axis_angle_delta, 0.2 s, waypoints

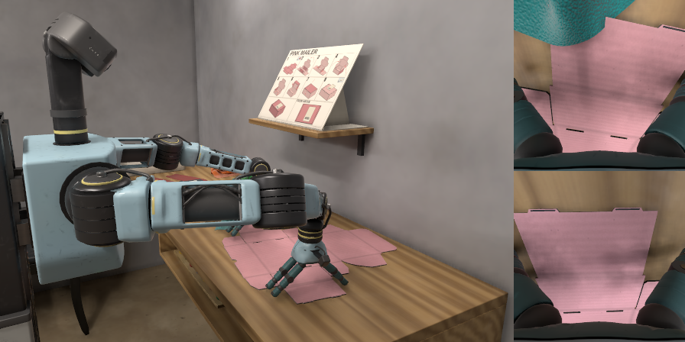R 545 -129 0, -3 0 -100, -98 18 3, 112, tips 19 -95 113, 19 94 113, -19 95 113, -19 -95 113. L 613 259 2, -5 0 -100, 100 0 -5, 112, tips 19 95 113, 19 -95 113, -19 -95 113, -19 95 113. Base. Camera -11 -875 528, 47 85 -24, 87 -48 0

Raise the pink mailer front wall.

right position: -0.1 0.0 -0.2; rotation: -0.16 -0.79 -0.59 0.1; thumb: 0.0 0.0 0.0; index: 0.0 0.0 0.0; middle: 0.0 0.0 0.0; ring: 0.0 0.0 0.0
left position: 0.0 0.0 -0.2; rotation: 0.24 -0.97 -0.09 0.1; thumb: 0.0 -0.1 0.0; index: 0.0 0.1 0.0; middle: 0.0 0.1 0.0; ring: 0.0 0.0 0.0
base: 0.0 0.0 0.0
